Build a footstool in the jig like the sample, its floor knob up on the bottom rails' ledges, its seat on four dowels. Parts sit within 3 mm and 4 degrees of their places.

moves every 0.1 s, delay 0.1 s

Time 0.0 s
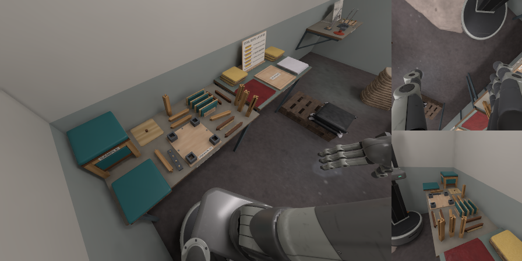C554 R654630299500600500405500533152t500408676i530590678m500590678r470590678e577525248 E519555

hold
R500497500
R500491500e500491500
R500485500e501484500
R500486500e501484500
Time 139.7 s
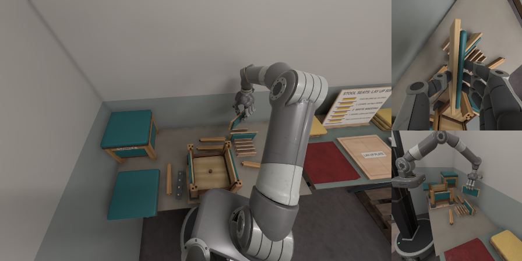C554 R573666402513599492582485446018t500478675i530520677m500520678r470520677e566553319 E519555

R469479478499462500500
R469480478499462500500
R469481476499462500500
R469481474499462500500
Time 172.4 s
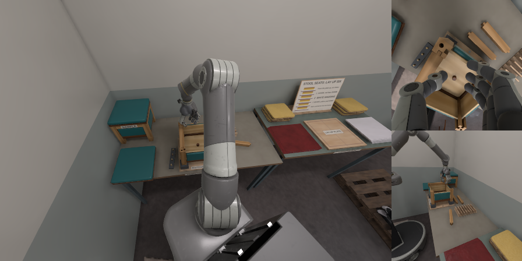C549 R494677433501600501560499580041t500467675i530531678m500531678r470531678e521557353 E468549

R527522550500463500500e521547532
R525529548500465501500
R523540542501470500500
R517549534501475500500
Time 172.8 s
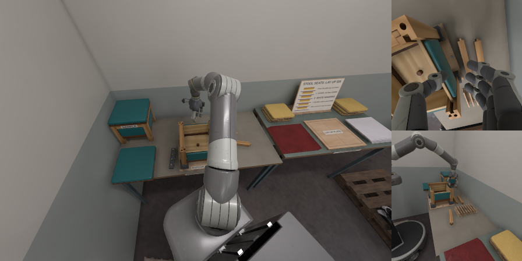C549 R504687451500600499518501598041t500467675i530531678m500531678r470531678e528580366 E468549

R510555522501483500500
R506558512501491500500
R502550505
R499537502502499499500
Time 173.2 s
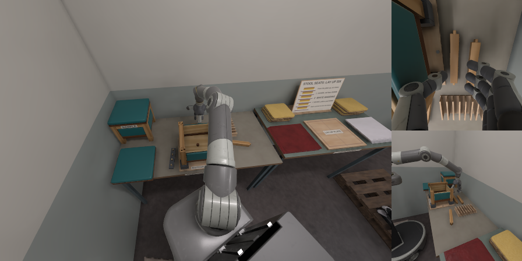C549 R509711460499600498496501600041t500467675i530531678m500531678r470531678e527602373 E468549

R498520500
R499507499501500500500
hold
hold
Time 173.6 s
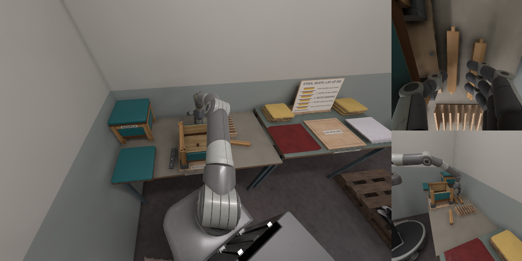C549 R509719460500600500495500600041t500467675i530531678m500531678r470531678e526605373 E468549

hold
hold
R499508500
R499516500
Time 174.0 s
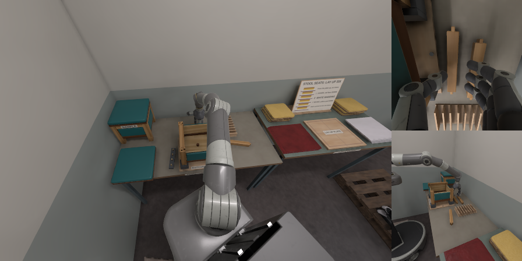C549 R509720460500600500495500600041t500467675i530531678m500531678r470531678e526606374 E468549

R499520499500499500500
R500517499e504513501
R501514497e503509501
R501510497e502502499
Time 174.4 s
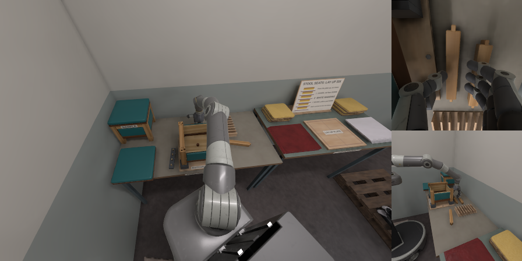C549 R508728459500600500494500600041t500467675i530531678m500531678r470531678e526611374 E468549

R500509496
R500509495
R501509496
R501509497
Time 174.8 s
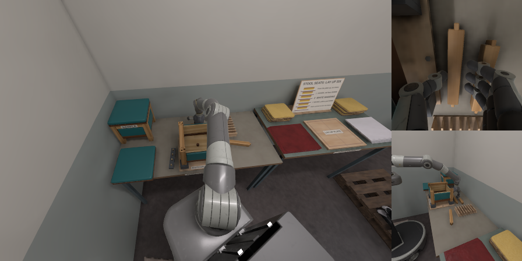C549 R508731457500600500495500600041t500467675i530531678m500531678r470531678e527612374 E468549

hold
R500501500
hold
hold
Rt500503500i500496500m500496500r500496500
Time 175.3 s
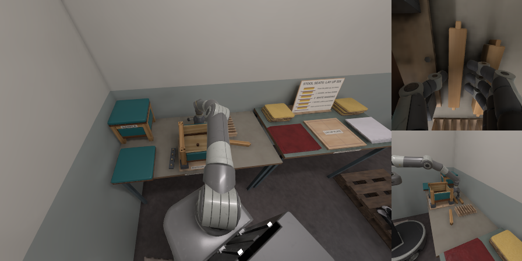C549 R509733457500600500495500600041t500467675i530531678m500531678r470531678e527613374 E468549

Rt500510500i500495500m500490500r500490500
Rm500495500
Rt500499500i500495500m500495500r500496500
Ri500495500m500500499r500501500
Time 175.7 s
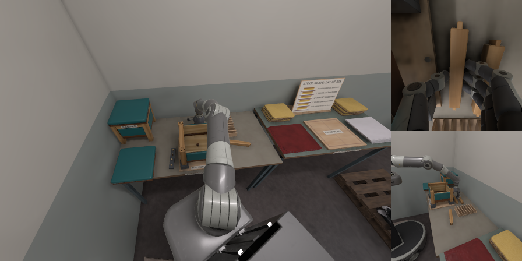C549 R509733457500600500494500600030t500472676i530526678m500525678r470524678e527613374 E468549

R500500499m500499500
Rt500513497i500496499m500495499r500494499
Rt500525492i500491497m500489497r500488497
R500500500t500533487i500486495m500485495r500483495
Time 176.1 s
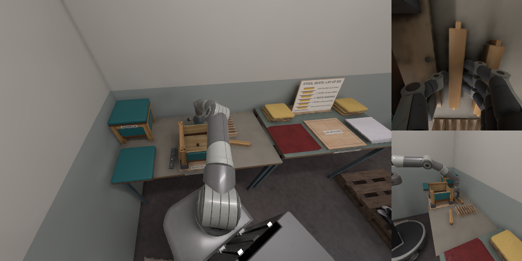C549 R509733457500600500495500600027t500473675i530523678m500523678r470523678e527613374 E468549

R500500500t500529487i500485494r500484494
R500500499t500527489m500485495
Rt500525490i500486495r500485495
Rt500524490m500486495
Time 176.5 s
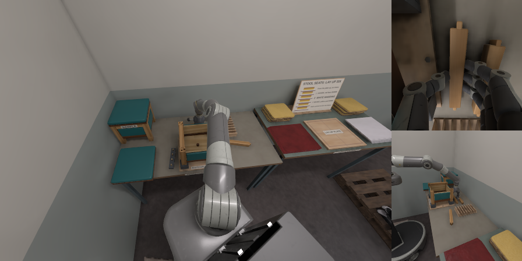C549 R509733457500600500494500600026t500474675i530523678m500523678r470523678e527612374 E468549

Rt500524491i500487495r500486495
Rt500523491
R500498500
R500492503m500487496
R500483506
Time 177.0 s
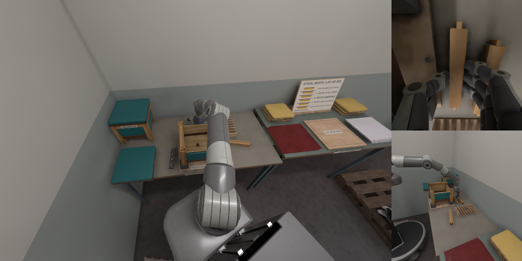C549 R509732457500600500495500600026t500474675i530523678m500523678r470523678e527612374 E468549

R499477506
R499475505
R500474503
R500472501
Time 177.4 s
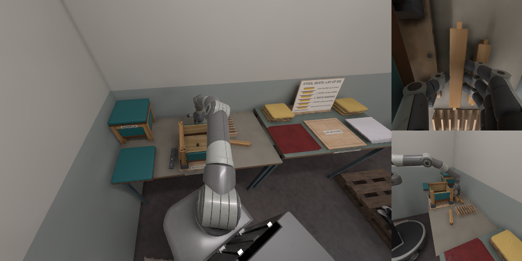C549 R509721459500600500494500600026t500474675i530523678m500523678r470523678e527606373 E468549

R500463500
R500453499
R500446497e506466491
R499443495
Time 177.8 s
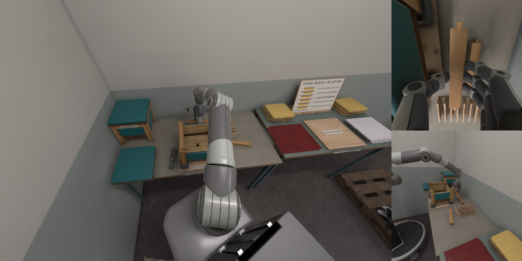C549 R509702459500600501494499600026t500474675i530523678m500523678r470523678e528592370 E468549

R498442491
R496443485499499500500
R493448474499498500500
R491455465499497500500
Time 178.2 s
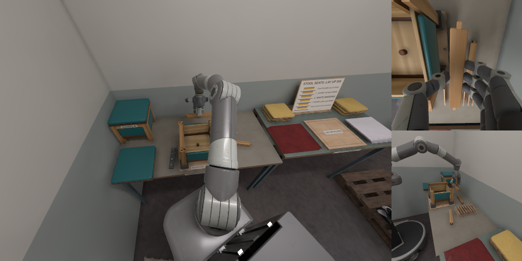C549 R507678452500600501493499600026t500474675i530523678m500523678r470523678e530573362 E469549

R489466457499497500500
R488478455499497500500e507460470
R491496467e506478482
R496511482499499500500
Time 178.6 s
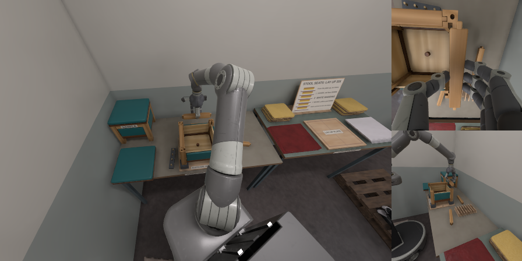C549 R502668436500600501489499599026t500474675i530523678m500523678r470523678e532556351 E468549

R498512494
R499504499
hold
hold
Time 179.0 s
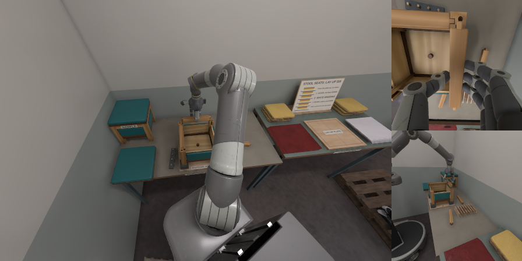C549 R502671433500600501489500599026t500474675i530523678m500523678r470523678e532557351 E468549

R500503499501500502500
R499506498502500504500
R500506498
R500506499
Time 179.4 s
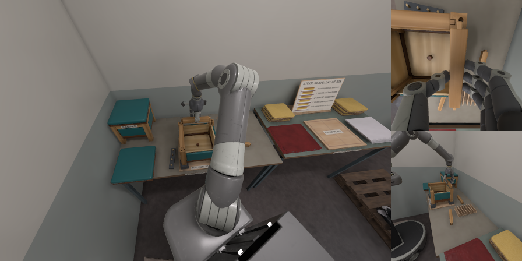C549 R501673433496600502489497599026t500474675i530523678m500523678r470523678e534557350 E468549

R502505500
R503503500
R503503500501500499500
R500507500501500497500
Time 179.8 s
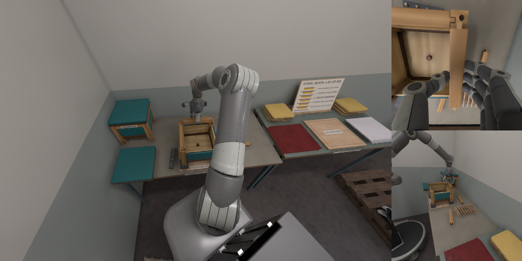C549 R502676433498600503489497599026t500474675i530523678m500523678r470523678e534557351 E468549

R498512500i500488496
R497516500500500498500
R500515499500500499500
R500511499
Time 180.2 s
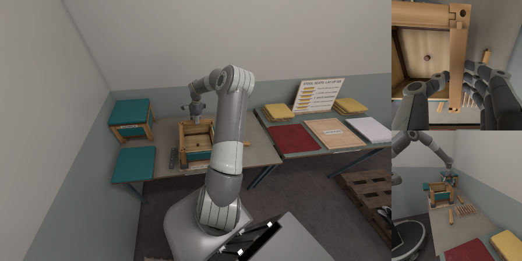C549 R502682433500600503488497599026t500474675i530523678m500523678r470523678e532560353 E468549

R499505500
hold
hold
R500500499
Rt500517494i500491497m500490497r500489497
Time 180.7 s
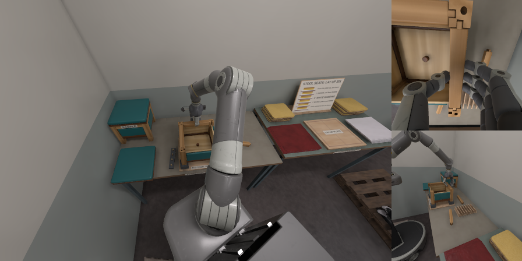C549 R502683433500600503488497599026t500474675i530523678m500523678r470523678e532560354 E468549

Rt500506498i500497499m500496499r500496499
R500499500t500499500i500501500m500501500r500501500
Rt500498500i500502500m500502500r500502500
Rt500497500i500503500m500503500r500503500
Rt500496500i500504500m500504500r500504500
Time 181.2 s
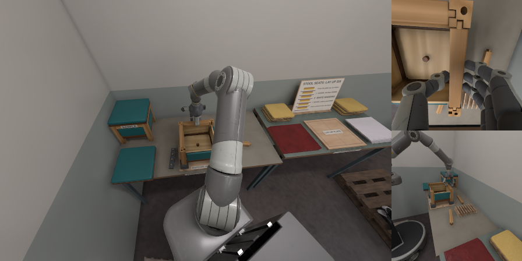C549 R502683433500600503488497599030t500472675i530525678m500525678r470525678e532560353 E468549

R500498500t500487500i500512500m500512500r500513500
R500492500t500485500i500515500m500516500r500516500
R500484501i500513500
R501474505501500500500t500493500
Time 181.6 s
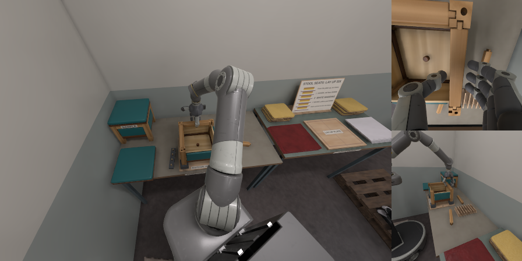C549 R502681433500600503488497599054t500460676i530538678m500538678r470538678e532559352 E468549

R502470513
R505484531503501500500
R508503548504502501500e501528521
R510520553505502501500e502539527
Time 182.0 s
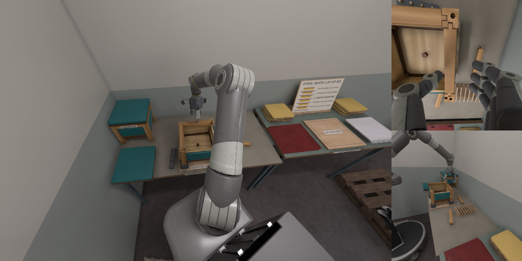C549 R503672443500600507489493599063t500456676i530542678m500542678r470542678e532562356 E468549

R512530551506502501500
R512537545507502501500
R512542541508502500500
R513549534508502500500
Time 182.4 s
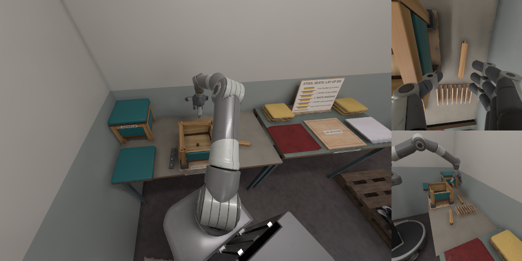C549 R509687466499599515493485599064t500456676i530542678m500543678r470543678e531582367 E468549

R513553525508502500500
R510556516506502500500
R507555510505501500500
R503546505
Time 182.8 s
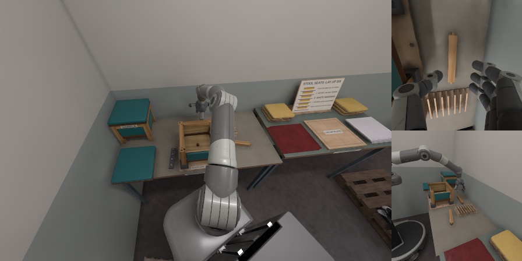C549 R513708474499598522495478598064t500456676i530542678m500543678r470543678e530600372 E468549

R502532501
R501516500
hold
hold
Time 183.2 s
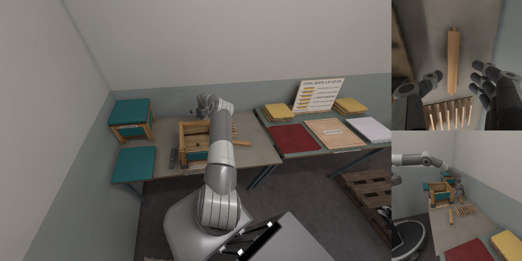C549 R514719475499597524495476597064t500456676i530542678m500543678r470543678e530605373 E468549

hold
R500511499t500508500i500492500m500492500r500491500
R500523500t500512500i500488500m500488500r500488500e503519501
R500529500t500512500i500488500m500488500r500488500e502523501
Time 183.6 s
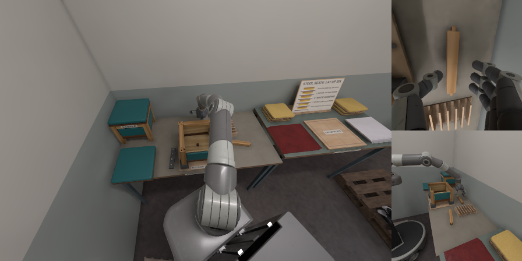C549 R514723475499597524495476597058t500458676i530539678m500539678r470539678e530609374 E468549

R501526500t500512500i500488500m500488500r500487500
R499520500t500512500i500489500m500488500r500488500
R499514500t500504499i500498499m500498499r500497499
R500507500t500513496i500494498m500494498r500493498
